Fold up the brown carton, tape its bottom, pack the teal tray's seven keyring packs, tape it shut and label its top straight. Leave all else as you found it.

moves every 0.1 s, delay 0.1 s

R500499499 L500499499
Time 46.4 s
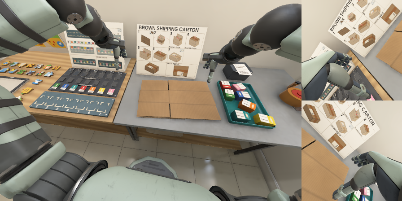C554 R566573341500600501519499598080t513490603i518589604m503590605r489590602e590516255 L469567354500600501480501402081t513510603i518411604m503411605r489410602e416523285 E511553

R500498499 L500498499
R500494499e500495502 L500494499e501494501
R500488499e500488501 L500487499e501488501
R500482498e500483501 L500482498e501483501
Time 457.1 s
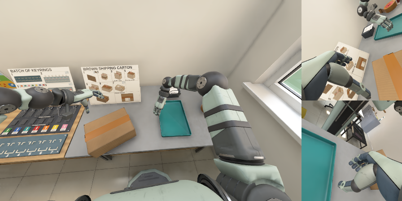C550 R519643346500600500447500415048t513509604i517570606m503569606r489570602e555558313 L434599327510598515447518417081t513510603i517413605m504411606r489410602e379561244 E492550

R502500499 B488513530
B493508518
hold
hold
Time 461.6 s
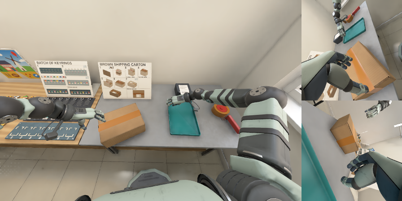C550 R540644360467589532406469488024t513521604i517557605m503558605r489559603e597565300 L435610305497600498414497449070t513501604i518414605m504424605r489424602e380551237 E492550

R522501512504528514500 Lt499494500m500505500r500505500
R522501512504528514500 Lt499495500m500505500r500505500
R521501513505528514500 Lt500495500m500505500r500505500
R521501514505528514500 Lt500495500m500505500r500505500
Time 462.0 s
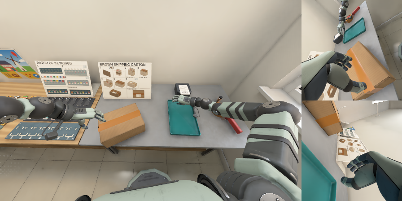C550 R552644368467577554420446527026t513520604i517558606m503559605r489559603e609576291 L435610305497600498414497449060t512494604i518413605m504430605r489431602e380551237 E492550

R521501513505528515500 Lt500495500m500505500r500505500
R521501513505528515500 Lt500496500m500505500r500505500
R521501514504528514500e498524498 Lt500496500m500505500r500505500
R521500514504528514500e494523502 Lt500496500m500505500r500505500
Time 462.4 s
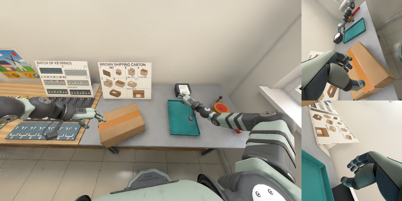C550 R560645374476568569447431549026t513520604i517558606m503559605r489559603e610583289 L435610305497600498414497449052t513489604i518413605m504436605r489436602e380550237 E492550

R521501514505529514500e489522506 Lm500505500r500505500
R520501514505528514500 Lt500497500m500505500r500505500
R518501513504526513500 Lt500497500m500505500r500505500
R511500508503517508500 Lt500497500m500505500r500505500
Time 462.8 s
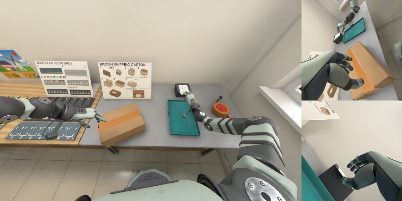C550 R570645381494560580487420558026t513520604i517558606m503559605r489559603e606592290 L435610305497600498414497449045t513485604i518413605m504442605r489443602e380550237 E492550

Lt500497500m499505500r500505500
Lt500497500m499505500r500505500
Lt500497500m500505500r500505500
Lt500496500m500505500
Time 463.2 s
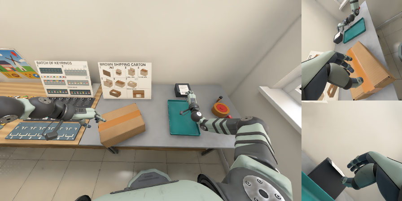C550 R574645383502557582502418557026t513520604i517558606m503559605r489559603e604596292 L435610305497600498414497449039t513482604i518413605m503448605r489449602e380550237 E492550

hold
R499499500 Lt500496500
R498499501 L499500499t500496500
Lt500496500
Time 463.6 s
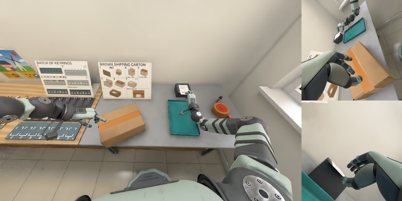C550 R573645383502557582501418557026t513520604i517558606m503559605r489559603e604596292 L435610305497600498414497449033t513478604i518413605m503453605r489452602e380550237 E492550

Lt500496500
Lt500496500
Lt500496500
Lt500496500
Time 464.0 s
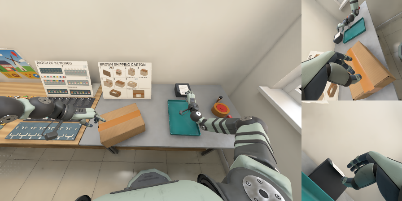C550 R573645383502557582501418557026t513520604i517558606m503559605r489559603e603596292 L435610305497600498414497449027t513473604i518413605m503453605r489452602e380551237 E492550

Lt500500499i500501500r500493500
Lt500492497i500506502m500503499r500487500
Lt500499500i500501500m501500500r500501500
Li500503500m500499500r500505500
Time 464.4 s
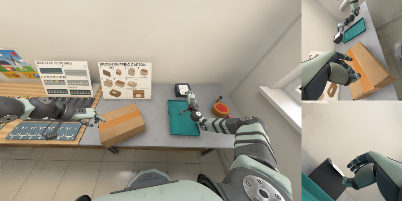C550 R573645383502557582501418557026t513520604i517558606m503559605r489559603e603596292 L435610305497600498414497449020t513468603i518416606m503454605r489444602e380551237 E492550

Li500502499r500505500
Lt500500501i500504500r500504500
R500499499 Li500504500r500502500
Li500505500
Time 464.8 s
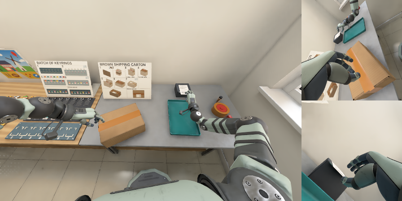C550 R573645383502557582501418557026t513520604i517558606m503559605r489559603e603596292 L435610305497600498414497449020t513469605i518420606m503452605r489451602e380551237 E492550

hold
Li500504500
Li500504500
Li500504500
Li500504500
Li500504500
Li500504500
Li500505500
